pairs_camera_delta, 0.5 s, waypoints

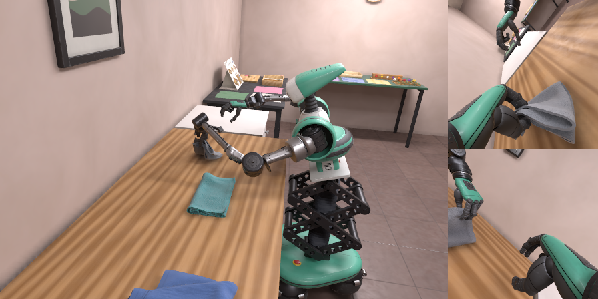R 17 -190 1965, -56 79 26, -82 -48 -30, 50, tips 15 14 124, 23 79 125, 7 79 125, -10 40 66, -22 39 60. L -120 -30 1753, -22 80 56, -22 52 -83, 8, tips 14 -32 124, 24 -56 125, 7 -56 125, -11 -43 56, -22 -42 51. Base. Camera 1540, 3 -92 -39

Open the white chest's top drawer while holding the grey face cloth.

R: position x=+0 y=+0 z=+0 grip=+1 thumb thumb_x=+0 thumb_y=+0 thumb_z=+0 index index_x=+0 index_y=+0 index_z=+0 middle middle_x=+0 middle_y=+0 middle_z=+0 ring ring_x=+0 ring_y=+1 ring_z=-1 little little_x=+0 little_y=+0 little_z=+0 | L: position x=+24 y=-92 z=-35 rotation rx=-4.2 ry=-10.5 rz=+14.7 grip=-8 thumb thumb_x=+3 thumb_y=-21 thumb_z=-8 index index_x=-2 index_y=+9 index_z=-4 middle middle_x=-1 middle_y=+9 middle_z=-4 ring ring_x=+0 ring_y=+0 ring_z=+0 little little_x=+0 little_y=+0 little_z=+0 | base forward=+0 left=+0 turn_left=+0.0
